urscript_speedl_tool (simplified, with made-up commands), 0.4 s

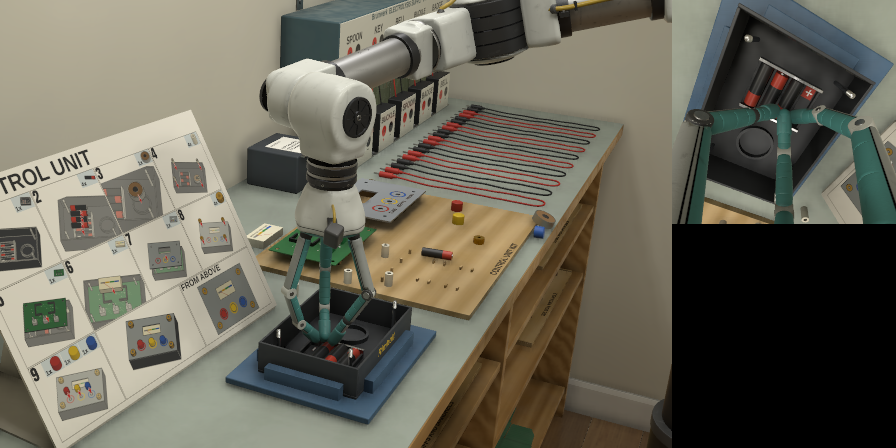R 12 572 1045, 0 100 0, -89 0 45, 3, tips 0 -11 200, 4 9 199, 3 -2 196. Base. Camera 616, 2 37 93, 100 -5 0

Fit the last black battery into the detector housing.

speedl(in_tool([-0.129, 0.001, -0.043, 0.00, 0.00, 1.57]), a=5)
rq_move(204)
set_thumb([0.000, -0.034, 0.000])
set_index([0.034, 0.013, 0.000])
set_middle([-0.031, 0.019, -0.001])
set_base([0.000, 0.000, 0.000])
